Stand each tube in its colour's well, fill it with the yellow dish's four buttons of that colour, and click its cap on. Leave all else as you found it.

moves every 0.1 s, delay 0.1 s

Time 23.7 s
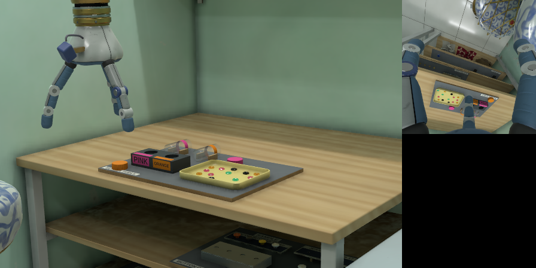C513 R458552521500600500433500574142t500418647i571541647m429541647e382462506

hold
B503496500
B510485500
B519471500
B526461500
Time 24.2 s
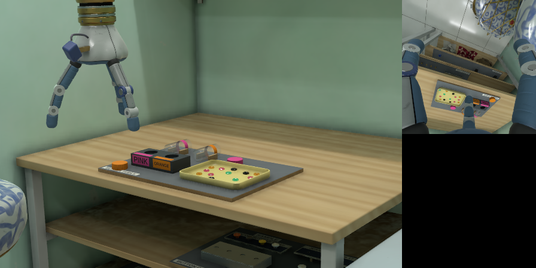C513 R462552520501600500433501574142t500418647i571541647m429541647e385462505

B528458500
B525462500
B519471500
B510485500
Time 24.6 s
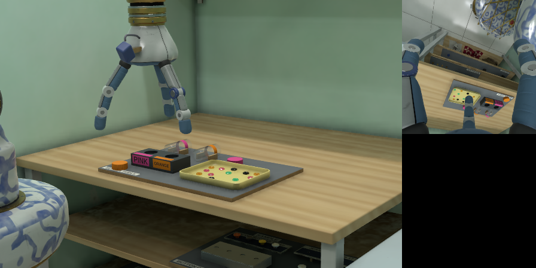C513 R483552514500600500433500574142t500418647i571541647m429541647e408462499

hold
hold
hold
hold
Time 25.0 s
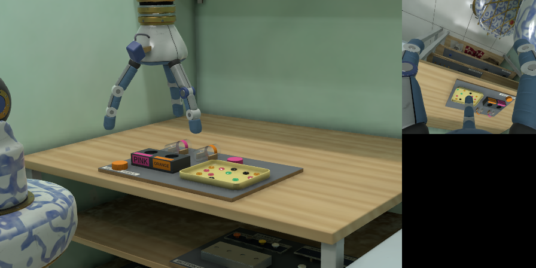C513 R484552514501600500433500574142t500418647i571541647m429541647e409462499

hold
R503504516500502500500t500501500i499500500m501500500
R506508534500505500500t500507500i494497500m506497500
R509512550500506500500t500512500i490494500m510494500
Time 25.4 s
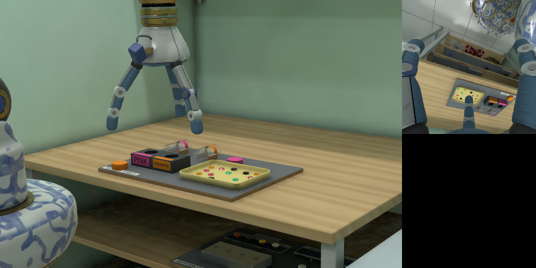C513 R485554521500600500435500576142t500420647i569540647m431540647e411461504

R510514558500506500500t500511500i491494500m509494500
R511515564500505500500t500509499i491495499m509495499
R511515565501505500500t500506500i491495500m509495500
R511516564501505500500t500505500i490495500m509495500
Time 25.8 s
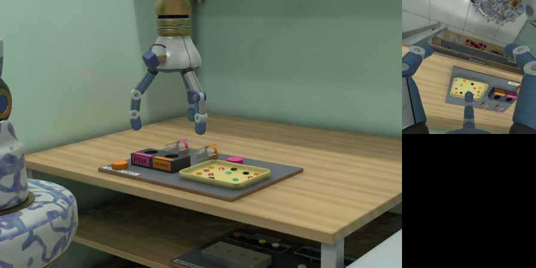C513 R490559543500600499441501580117t500433647i558533647m442533647e418460520

R511516564501505500500t500505500i490494500m510494500
R511516565501505500500t500507500i490494500m510494500
R511515564501505500500t500508500i490494500m510494500
R512516565501505499500t500508500i490494500m510494500e513523548
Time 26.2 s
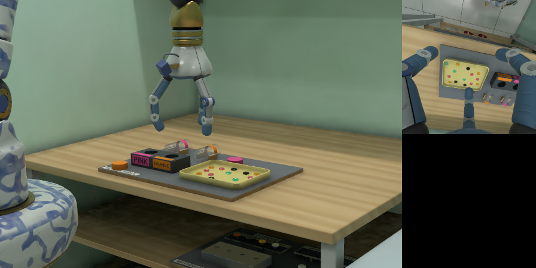C513 R495567574500600499447501585092t500441647i544526647m455526647e427468547

R512516565501505499500t500508500i490494500m510494500e512527546
R512516564502505500500t500508500i490494500m510494500e513530542
R512516565502505500500t500508500i489494500m511494500
R513516565501505499500t500510500i495497500m505497500
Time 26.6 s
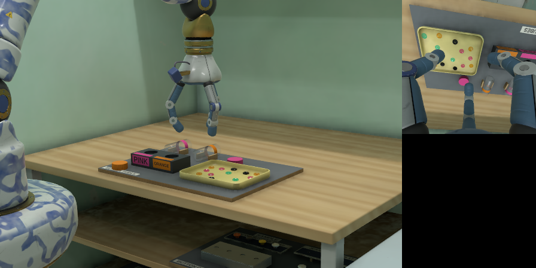C513 R500574601500600499454501589067t500451647i533519647m467519647e433481566

R512516564501505499500t500512500i495497500m505497500
R512517564501506500500t500512500m503498500
R513517561501506500500t500502499i496498499m504498499
R511516552502506499500t500508498i487493496m513493496
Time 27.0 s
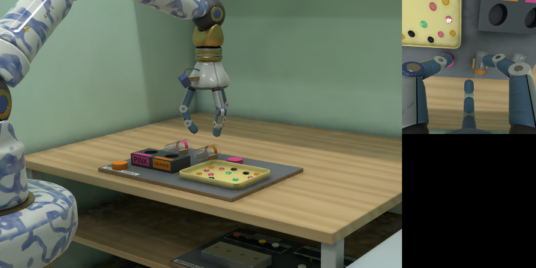C513 R504580624499600498460501592052t500464647i528516647m472516647e439495577

R508513538502505499500t500505500i499500500m501500500
R504507521t500507499i494496498m506496498
Rt500501501i506503502m494503502
R501499501
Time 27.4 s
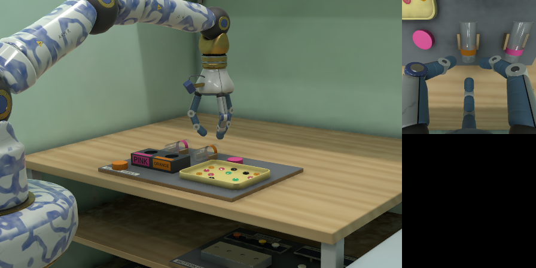C513 R507585638500600499465501594039t500469646i522513645m478513645e447511583

hold
hold
R501509501
R502520501
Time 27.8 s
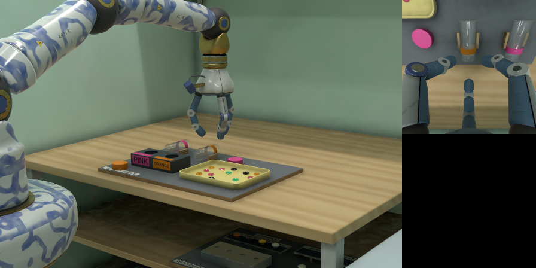C513 R507585638500600500465500594047t500469647i527516647m473516647e447511583

R502525501500500499500
R500522501
R499513500
R500505500
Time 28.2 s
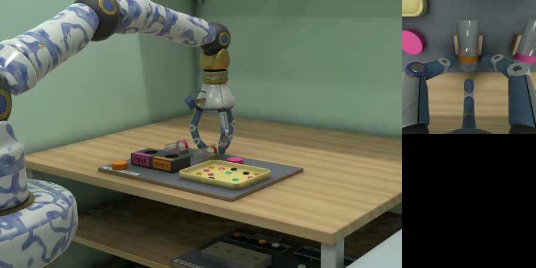C513 R507595638501600500465501594047t500469647i527516647m473516647e448515585

hold
hold
Rt500509500i493496500
hold
Rt500507500
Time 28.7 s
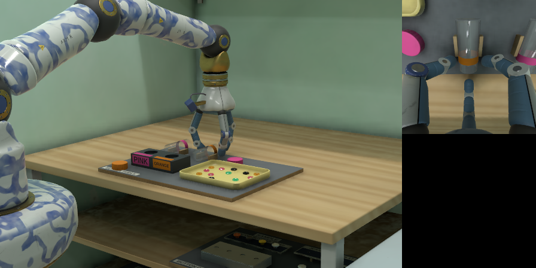C513 R508595638501600500465500594045t500470647i526515647m473516647e448515585

Rt500503500
Rt500504500i495497499
Rt500505499i493495498
Rt500506498i492494497
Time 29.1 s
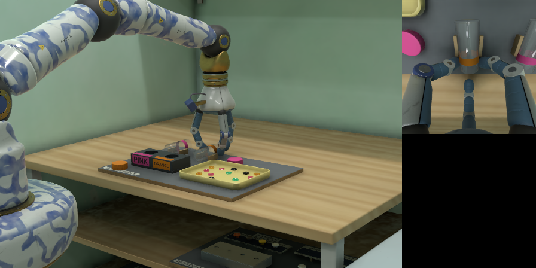C513 R508595638501600500465500594038t500476647i522513647m473516647e448515585

Rt500506497i491492496
Rt500507496i491491495
Rt500507496i491490495
hold
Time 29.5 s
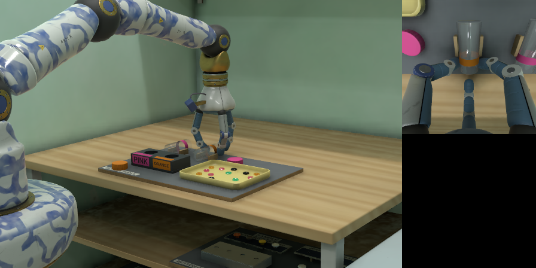C513 R508595638501600500465500594036t500476647i520513647m473516647e448515585

hold
R499488498503501498500e490485499
R498476495505503496500e481470495
R494467489508507493500e471455490
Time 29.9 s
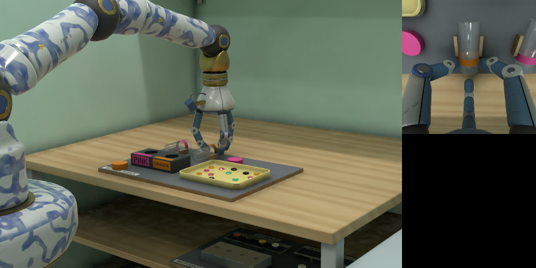C513 R508594638502600501465499594036t500476646i519513647m473516647e446513585

R492467484510511490500
R488470480513513486500
R485476478515513483500
R483482477515513482500
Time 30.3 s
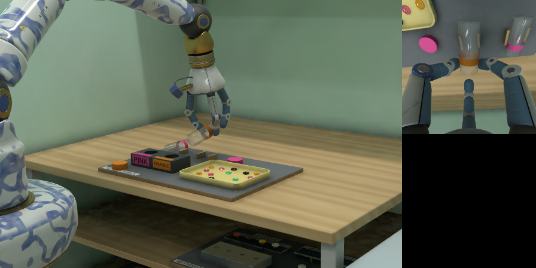C513 R505580633518597515477489597036t500476646i519513647m473516647e431492578

R481486476514513481500
R479491476513512480500
R476494477512512479500
R474498478511511479500
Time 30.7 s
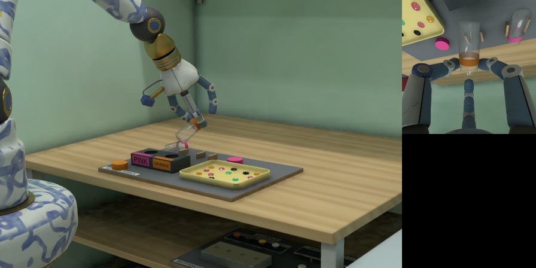C513 R498573624547583530489471595036t500476646i519513647m473516647e412476566

R472501479510510478500
R474503482508508480500
R477504486507506484500e453521509
R487504491504503490500
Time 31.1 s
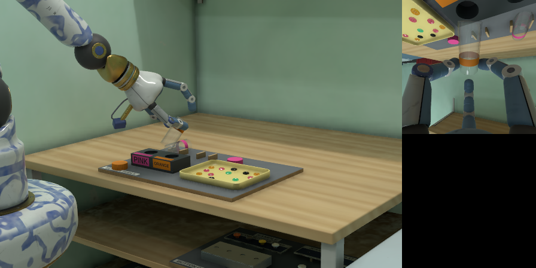C513 R487572616573560533492459591036t500476646i519513647m473516647e389479565

hold
R500501500
hold
R501500501
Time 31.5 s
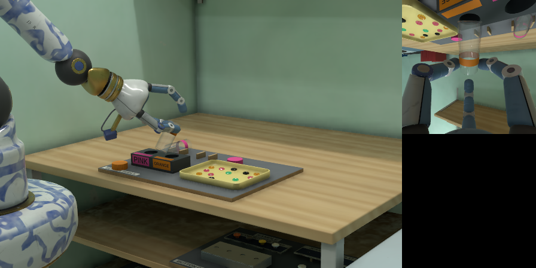C513 R484573613578552534490457590036t500476646i519513647m473516647e383482567

R506501504499500499500
R511502508498499499500
R512505508498499499500
R509507504
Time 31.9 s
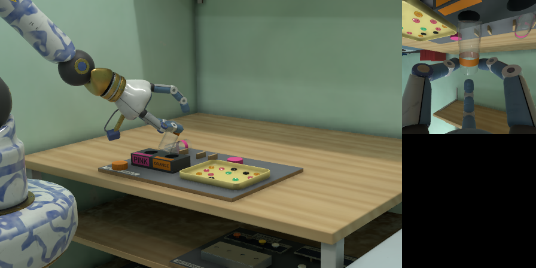C513 R486573615579552533490458590036t500476646i519513647m473516647e384484569

R505507502
R504506501
R502505501500500499500
R500505500501500498500
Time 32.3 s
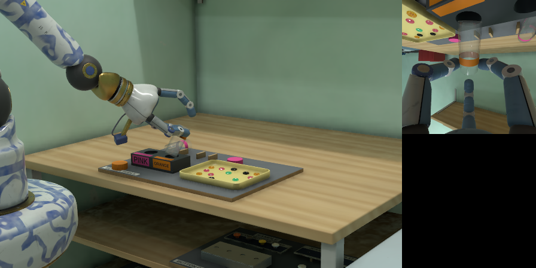C513 R489576616579552533489459591036t500476646i519513647m473516647e387485572

R497503499502500495500
R496501498504500492500
R494500497506500487500
R493500496507500484500
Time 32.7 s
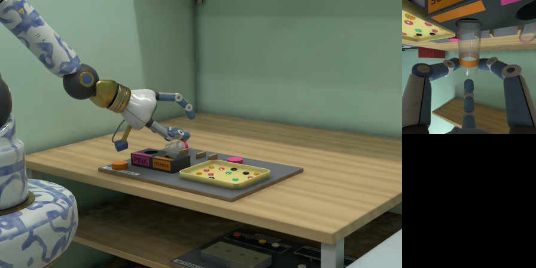C513 R488577616582545534486457589036t500476646i519513647m473516647e385489575

R491501496507500482500
R491502495507500482500
R491503495505500487500
R492504495503500494500
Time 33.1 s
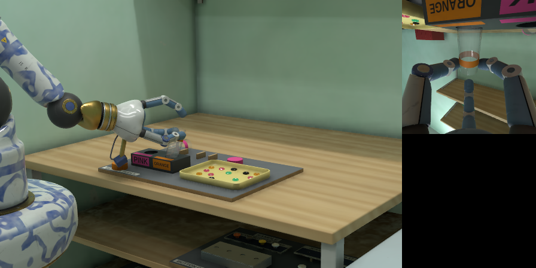C513 R485577615590520538475453585036t500476646i519513647m473516647e374504581

R493504496501500500500
R495504498499500503500
R497504499498500505500
R499504499497500505500
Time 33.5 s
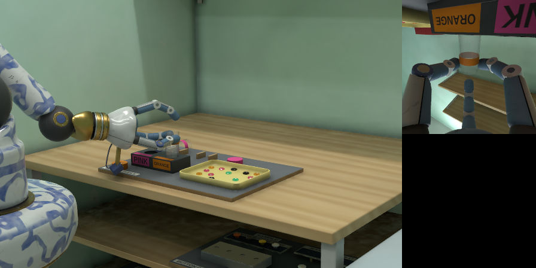C513 R482579613591517539473452584036t500476646i519513647m473516647e370508581

hold
hold
R500499500500500501500
hold
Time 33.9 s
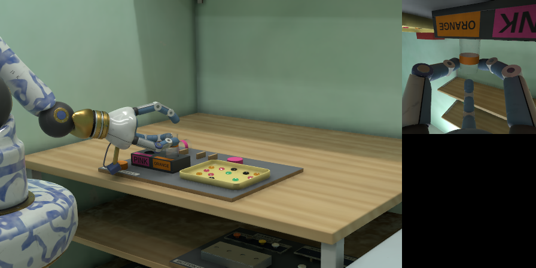C513 R482580613590521538475453585036t500476646i519513647m473516647e371505581

hold
R500500500499500501500t500501500i501499500
R500500500499500503500t500501500
R500499500499500504500t500499500i501500500
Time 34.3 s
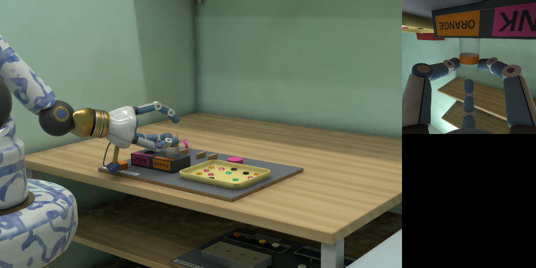C513 R482580613590523538476453585036t500476646i519513647m473516647e372504580

R500497500498500504500m499501500
R500492500497500506500t500498500i501500500m498501500
R500486501496500508500t500498500i502501500m497502500
R501477504494499510500t500496500i503502500m496502500
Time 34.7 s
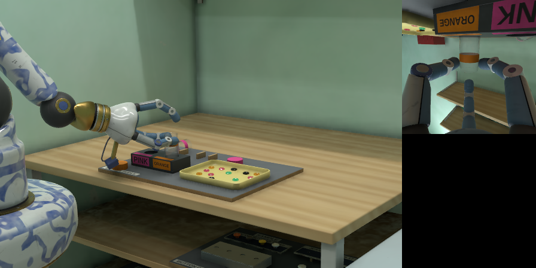C513 R481578613588530537479454586039t500474647i521514647m472516647e374498577

R502471509491498512500t500496500i504502500m498501500
R505475517486497515500i505502500m501499500
R507482527483495519500t500498500m503498500
R508492534482494521500i503500500m504498500
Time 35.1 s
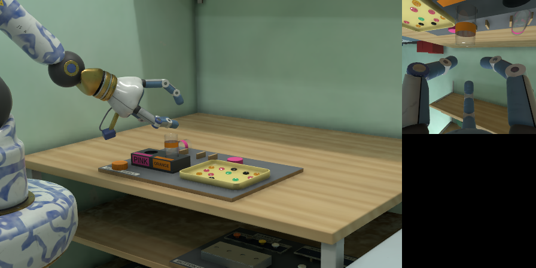C513 R482569617580549534484463592047t500470647i525516647m469518647e377485567

R509501535482493522500
R509509536483492522500e538513530
R509514536484492523500
R509517537485491523500
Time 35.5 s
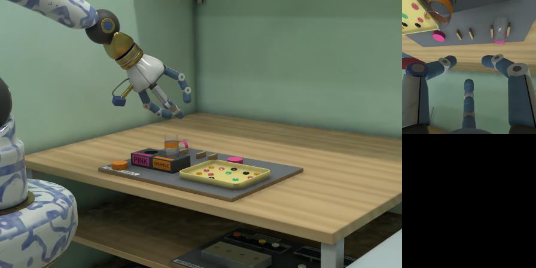C513 R486569631558578524483483597047t500469647i527516647m473516647e385490576

R510520536486490524500
R510522535488490524500
R509522533489490524500
R508520525491491522500
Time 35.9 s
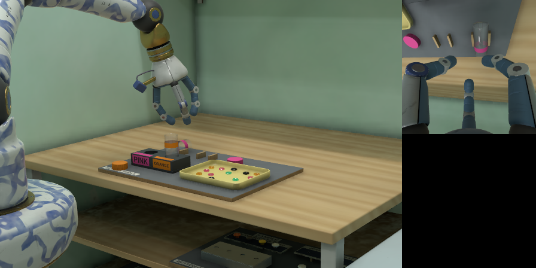C513 R489578646526596509473498596047t500469647i527516647m473516647e411501588

R506516515494493518500
R503509507497496511500
hold
hold
